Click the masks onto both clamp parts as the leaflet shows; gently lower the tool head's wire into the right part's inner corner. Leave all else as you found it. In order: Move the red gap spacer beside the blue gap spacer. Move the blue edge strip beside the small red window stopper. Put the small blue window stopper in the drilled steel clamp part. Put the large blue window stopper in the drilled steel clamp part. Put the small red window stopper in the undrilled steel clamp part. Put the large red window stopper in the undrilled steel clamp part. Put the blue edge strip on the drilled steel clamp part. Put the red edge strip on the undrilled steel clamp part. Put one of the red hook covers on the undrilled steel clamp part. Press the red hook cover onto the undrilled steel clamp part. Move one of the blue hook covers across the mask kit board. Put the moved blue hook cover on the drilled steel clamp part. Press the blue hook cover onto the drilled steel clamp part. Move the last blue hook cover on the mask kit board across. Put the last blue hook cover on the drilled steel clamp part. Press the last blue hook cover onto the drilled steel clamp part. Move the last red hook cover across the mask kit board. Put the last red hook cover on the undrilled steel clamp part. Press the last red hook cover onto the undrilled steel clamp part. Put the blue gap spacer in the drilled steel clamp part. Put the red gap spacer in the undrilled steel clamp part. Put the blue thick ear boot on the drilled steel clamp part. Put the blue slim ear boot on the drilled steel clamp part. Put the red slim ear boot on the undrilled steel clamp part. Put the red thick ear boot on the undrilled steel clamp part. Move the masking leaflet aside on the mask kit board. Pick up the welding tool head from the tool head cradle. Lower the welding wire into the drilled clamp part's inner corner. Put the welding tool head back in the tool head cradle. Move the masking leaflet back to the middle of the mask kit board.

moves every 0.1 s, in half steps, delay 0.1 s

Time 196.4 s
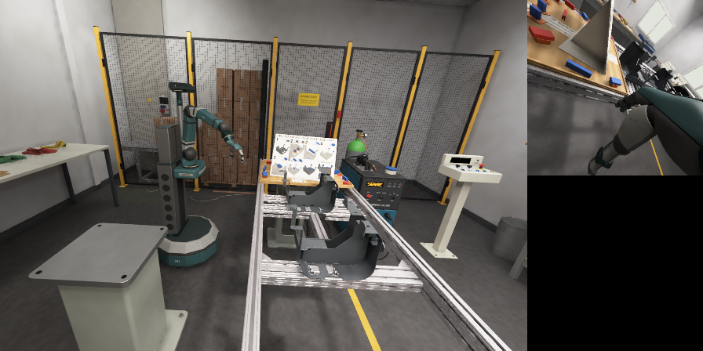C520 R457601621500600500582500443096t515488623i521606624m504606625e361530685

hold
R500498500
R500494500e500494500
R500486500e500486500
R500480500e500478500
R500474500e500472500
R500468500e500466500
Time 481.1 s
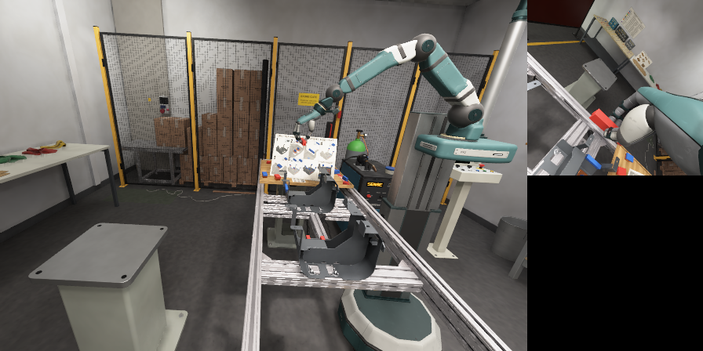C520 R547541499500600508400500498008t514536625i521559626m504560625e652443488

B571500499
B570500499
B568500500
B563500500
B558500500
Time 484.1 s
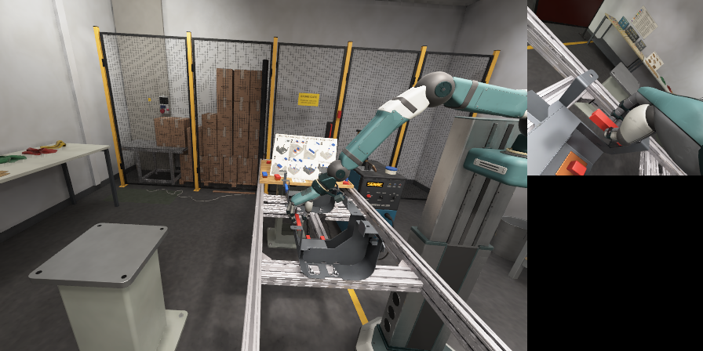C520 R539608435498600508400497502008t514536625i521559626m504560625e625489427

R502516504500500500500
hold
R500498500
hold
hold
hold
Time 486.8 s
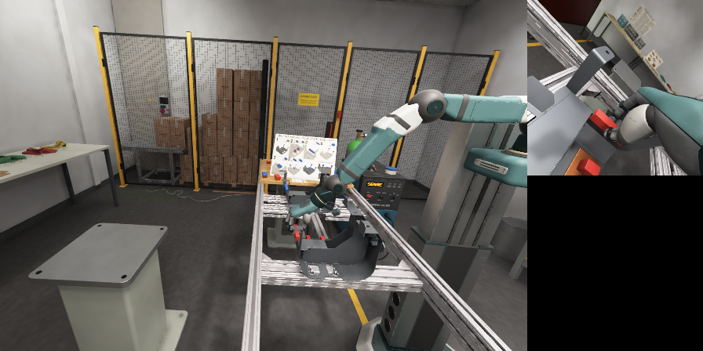C520 R539618435496600508400496503008t514536625i521558626m504559625e624497427

Rt504520493
hold
hold
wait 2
R501506499
R501512499
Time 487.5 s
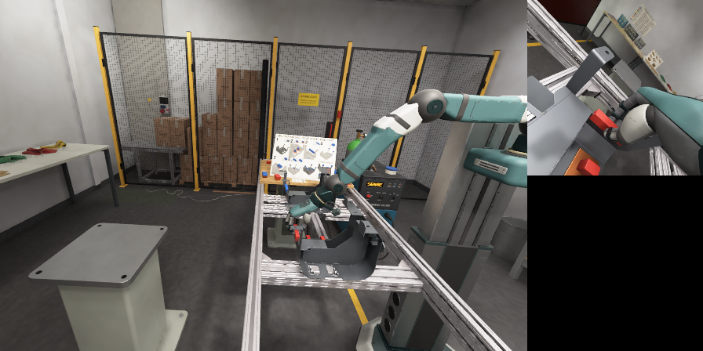C520 R539618435497600508400496503008t515535625i521558626m504559625e624497427

R501516499
R501518499
R500520500
R500522500
R501522499t503521492
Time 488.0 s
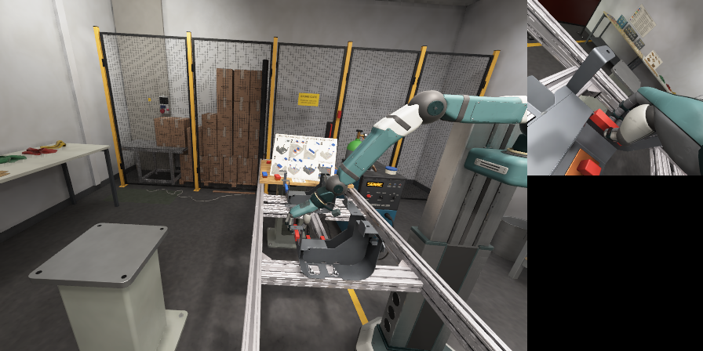C520 R539618435496600508400496503008t514535625i521558625m504559625e624498427

R501518499
R501510499
R501502499
R500500500
hold
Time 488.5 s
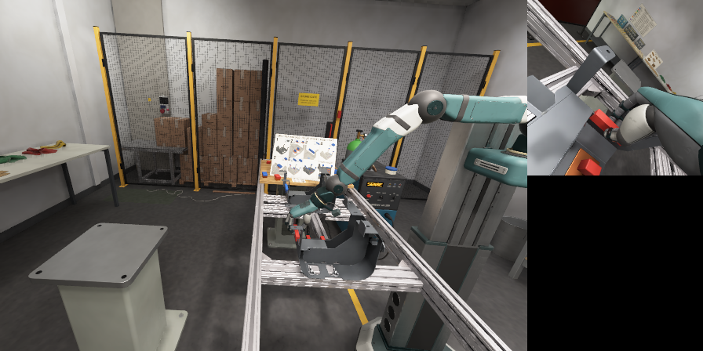C520 R539618435496600508400496503008t514535624i521558626m504559625e624497427

hold
Rt501511497i500493498m500497499
Rt500499500i500499500m500499500
Rt500498500i500502500m500502500
Rt500496500i500504500m500504500
Rt500492499i500509499m500509499
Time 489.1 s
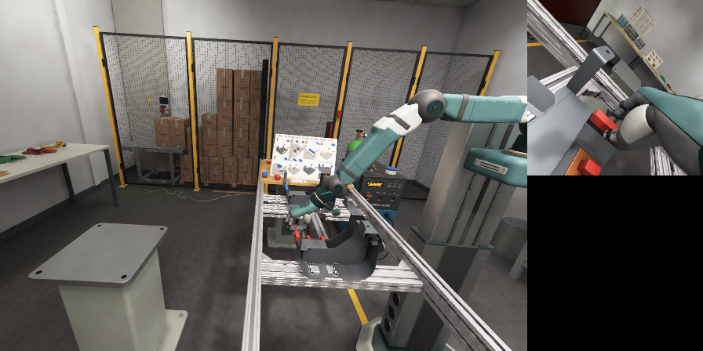C520 R539618435497600508400496503013t514533625i521560626m504561625e624497427

Rt501492500m500508500
R500500500t501495500i500505500m500503500
Rt501499500i500501500
R500488500
R501466499
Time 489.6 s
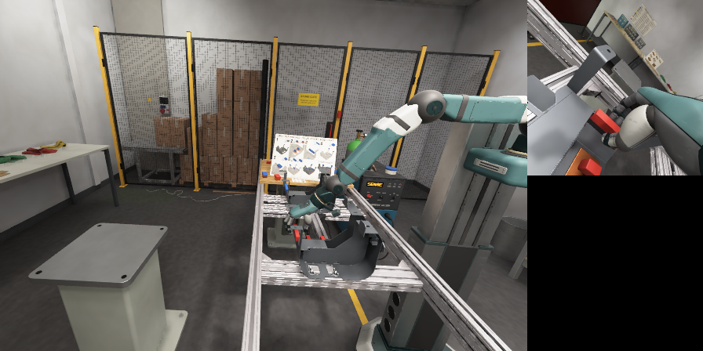C520 R539617435497600508400496503026t515526624i521567625m504567625e624496427

R513444498
R532426497
R551422495
R561424494500500497500
R566428493
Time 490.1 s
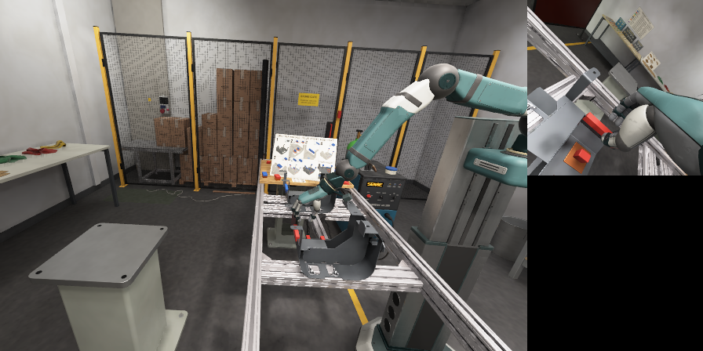C520 R549599434496600508400496503025t515526624i521567625m504567625e628475427

R566430493
R566430493498500496500
R568428492500500494500
R569428493
R568430495
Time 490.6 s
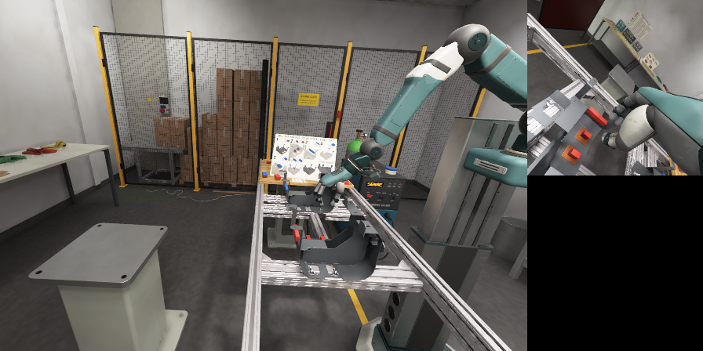C520 R567580432498600508400498503025t515526624i521567625m504567625e640451425

R562436495500500497500
R552446494
R534464496
R515484498500500497500
hold
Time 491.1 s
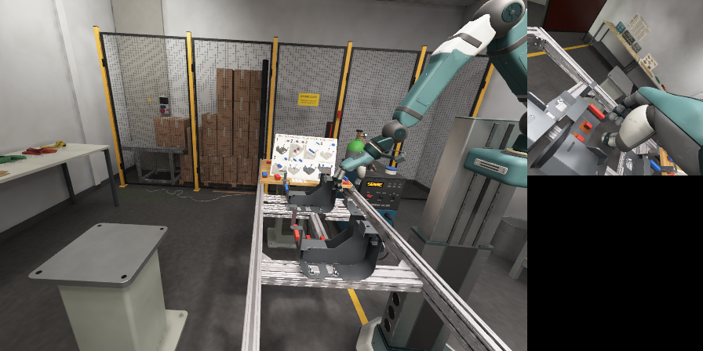C520 R578568431499600508400499503025t515526624i521567625m504567625e651439424

hold
hold
B495500494
B487500483
B478501470
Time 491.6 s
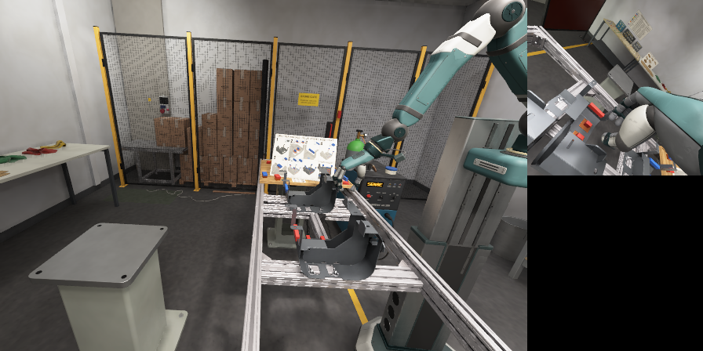C520 R578568433500600508400499504025t515526624i521567625m504567625e651439425

R500500508 B469501458
B461502448
B454502439
B449503432
R501500503 B445504427
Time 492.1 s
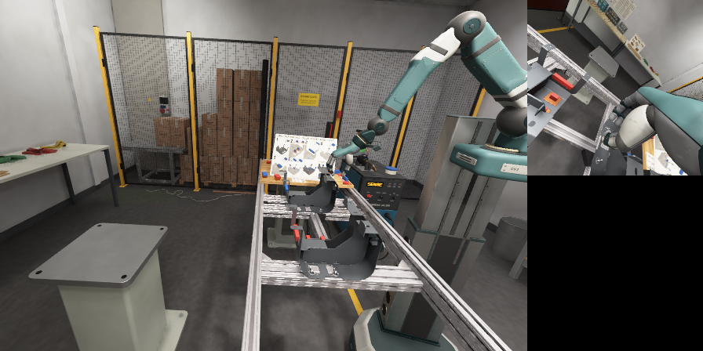C520 R585568484502600508403500525025t515526624i521567625m504567625e655439461

B443504423
B441504423
B442504424
B445504426
B449504432
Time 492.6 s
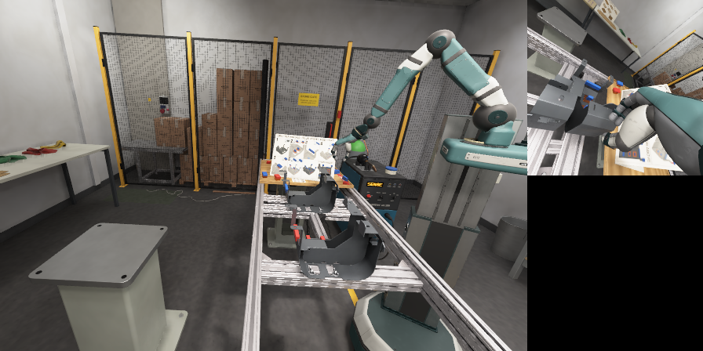C520 R609568542504600507413500549025t515526624i521567625m504567625e668439497

B454503440
B460502449
B468502458
B476501468
R498500496 B485501482
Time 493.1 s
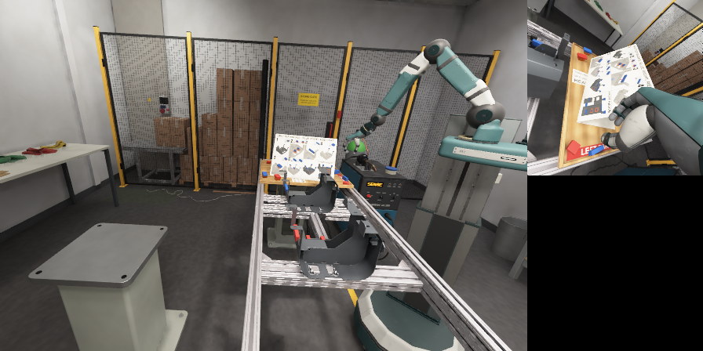C520 R638568583505600506425500566025t515526624i521567625m504567625e690439531

hold
R498500496
hold
hold
hold
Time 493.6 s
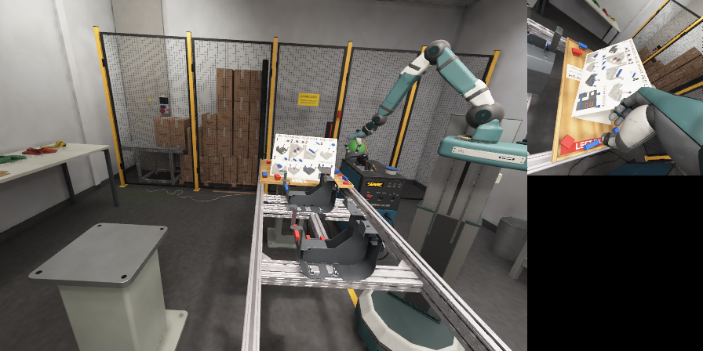C520 R640568584505600506426500567025t515526624i521567625m504567625e691439532

hold
hold
R498504498t500499500i500501500m500502500
R500522498t500493500i500507500m500508500
R498546498
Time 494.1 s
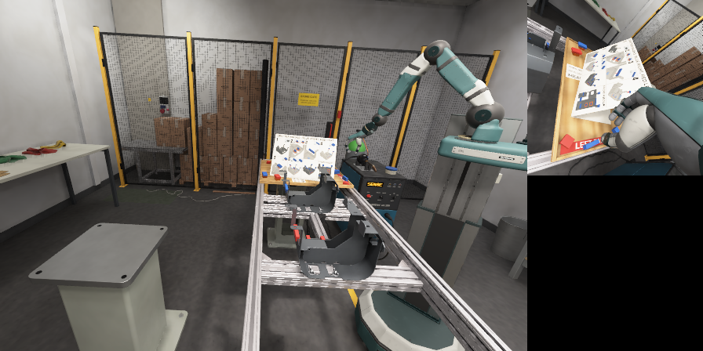C520 R640570584505600506426499567029t515525624i521569625m504569625e690441533

R496574498
R496594496500500500500
R496600494
R496598494500500500500
R496586494
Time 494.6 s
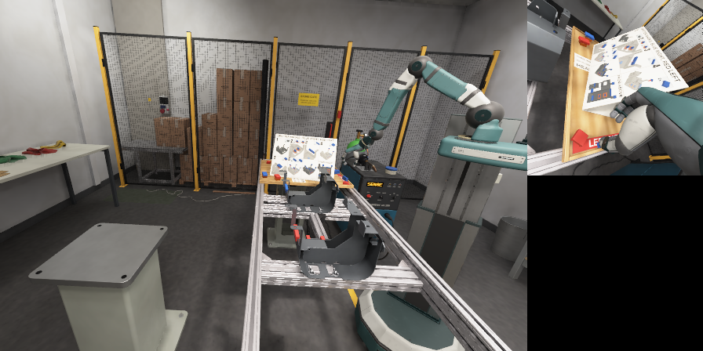C520 R639594583505600505426500567040t515520624i521574625m504575625e680458543

R496572494500500500500
R496552496
R498534498
R500516498
R500506498500500500500
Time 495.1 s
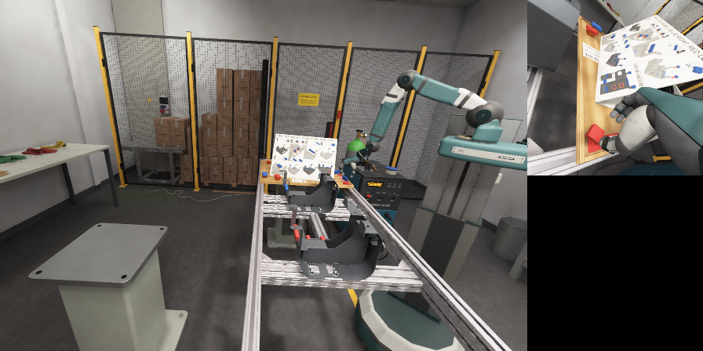C520 R638607583505600505425500567040t515520624i521574625m504575625e676469547

hold
hold
R500508500502496498500
R502520498504492496500
R502530498506490496500
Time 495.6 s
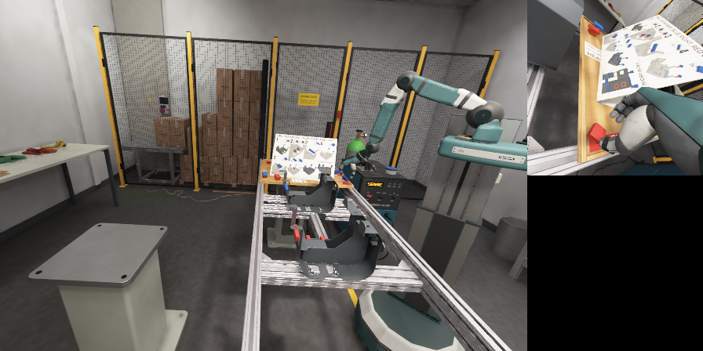C520 R639609583506600506423500564040t515520624i521574625m504575625e675471547

R500536498506492496500
R500534498
R500530500
R500522500500500500500
R500512500
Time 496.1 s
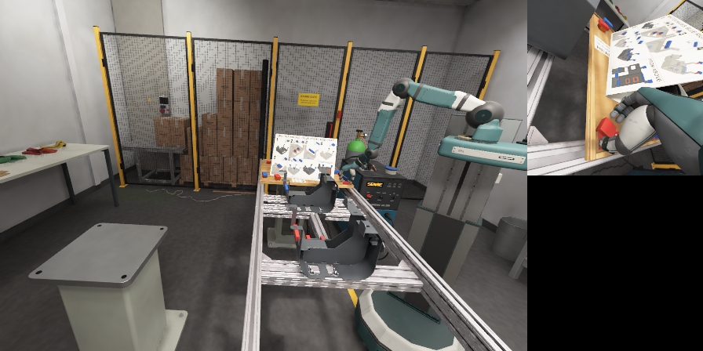C520 R639617582507599509421500561040t515520624i521574625m504575625e673478549

R500506500
hold
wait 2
Rt500503500i500499500
Rt501509499i500495500m500497500
Rt501504500i500498500m500499500
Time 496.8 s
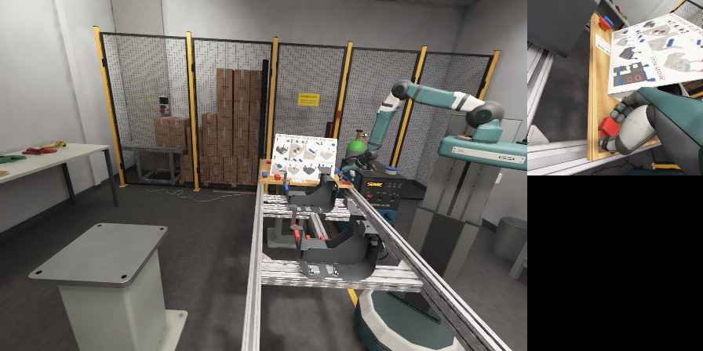C520 R639618583507599509421500561036t515522624i521573625m504574625e673479549

Rt501510498i500494499m500496499
R500500498502496498500t500497500i500501500m500499500
R500500498506490496500i500501500
R500500498510484494500t499494501m500500501
R500500496514478493500
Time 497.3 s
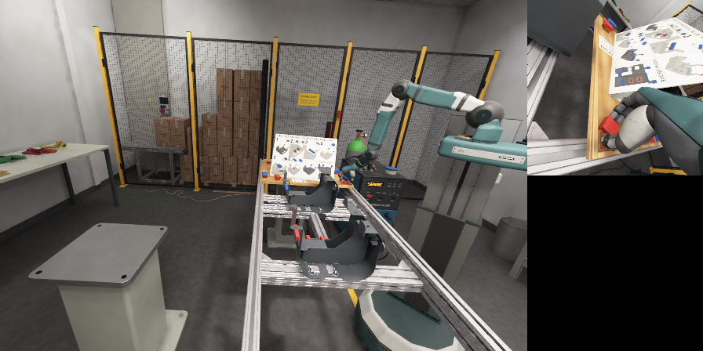C520 R639618582509599514417500556033t515523624i521571625m504572625e673479549

R500500496516474491500
R500502496518474491500
R500502496518474491500
R500504496518474491500
R500504496520476493500
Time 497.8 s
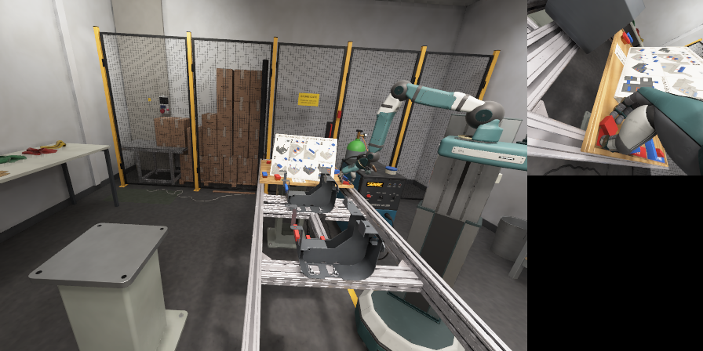C520 R639618582512594533406500535035t515522624i521572625m504572625e671481548

R500504494522476493500
R500504494522476493500
R500504496522478493500
R502504496522478493500
R502506496522478493500
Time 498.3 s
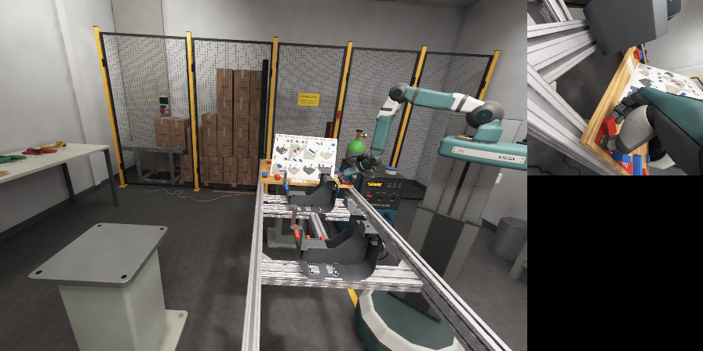C520 R639619582508584554401501513035t515522624i521572625m504572625e670484547

R502508496524478491500
R502508496524478491500i501500501
R502510496522480491500
R504510496522480489500i502500501
R504512496522482489500
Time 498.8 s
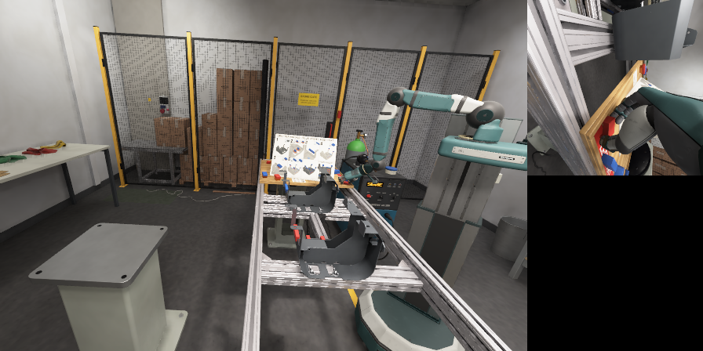C520 R638618582501569572400508495034t515522624i520571625m504572625e668489547

R504514498520484491500t500501500
R504514498512490493500i503501500
R504512500504496494500
hold
Ri504502501
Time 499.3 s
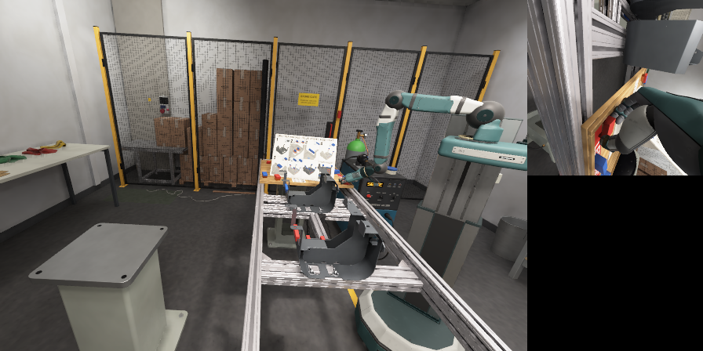C520 R638618582497561580401512488034t515522624i520570625m504572625e667492546

hold
R500500500500500500500
Ri504503501
hold
hold
